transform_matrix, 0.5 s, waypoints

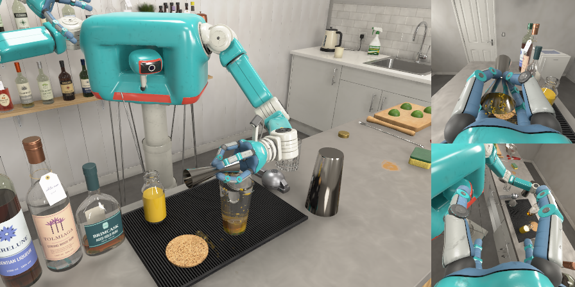R 325 -67 480, -28 81 -52, 92 7 -38, 126, tips 0 -73 123, 72 0 123, 0 72 123, -72 0 123. L 583 358 210, 72 -69 3, -50 -50 71, 12, tips 0 8 122, 12 0 123, 0 -17 124, -11 0 122. Camera 1187 454 577, -88 -15 -45, -17 99 0
right matrix: 0.275 0.921 -0.276 0.325 0.588 0.066 0.806 -0.067 0.761 -0.384 -0.523 0.480; gripper: 0.126; thumb: 0.000 -0.073 0.123; index: 0.072 0.000 0.123; middle: 0.000 0.072 0.123; ring: -0.072 0.000 0.123
left matrix: 0.475 -0.502 0.723 0.583 0.525 -0.498 -0.690 0.358 0.707 0.707 0.027 0.210; gripper: 0.012; thumb: 0.000 0.008 0.122; index: 0.012 0.000 0.123; middle: 0.000 -0.017 0.124; ring: -0.011 0.000 0.122

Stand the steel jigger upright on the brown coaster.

right matrix: 0.274 0.921 -0.275 0.325 0.588 0.066 0.806 -0.067 0.761 -0.383 -0.523 0.480
left matrix: 0.446 -0.531 0.720 0.582 0.549 -0.473 -0.689 0.358 0.707 0.703 0.080 0.215; gripper: 0.000; thumb: -0.001 -0.001 0.117; index: -0.003 0.000 0.114; middle: 0.000 0.001 0.114; ring: 0.003 0.000 0.114
